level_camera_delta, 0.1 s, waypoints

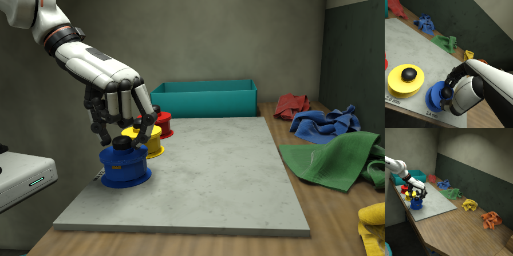R -153 193 572, 0 100 0, 98 0 -22, 50, tips 21 31 177, 34 102 178, 9 102 178, -14 57 94, -30 55 84. Base. Camera 1095, -2 30 95, 100 5 0

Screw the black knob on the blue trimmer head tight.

R500499500500473500495t500505500i500497500m500495500r500500500l500500499 B500500500
